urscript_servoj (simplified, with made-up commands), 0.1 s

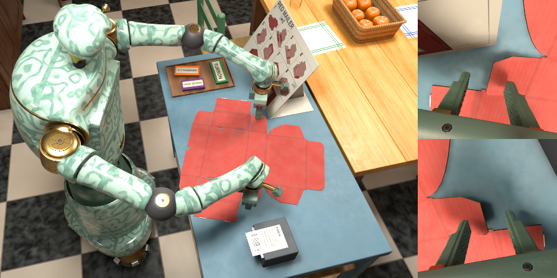R joints 86 23 -78 59 108 -101 70, 638 -184 38, 1 6 -100, -8 -99 -7, 49. L joints 96 19 -101 44 125 -89 46, 665 208 38, 0 -7 -100, -7 -99 7, 49. Torso joints 236. Base. Camera 558 -774 1213, -6 58 -82, 100 9 -1
right: servoj([1.4924, 0.4049, -1.3641, 1.0313, 1.8836, -1.7571, 1.2261])
right: rq_move(142)
left: servoj([1.6678, 0.3258, -1.7603, 0.7593, 2.1823, -1.5549, 0.7996])
left: rq_move(142)
set_torso([0.236])
set_base([0.000, 0.000, 0.0000])

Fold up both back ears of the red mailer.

right: servoj([1.4605, 0.3719, -1.3646, 0.9904, 1.8425, -1.7119, 1.1976])
left: servoj([1.6309, 0.2905, -1.7565, 0.7162, 2.1541, -1.5237, 0.7816])
set_base([0.000, 0.000, -0.0001])
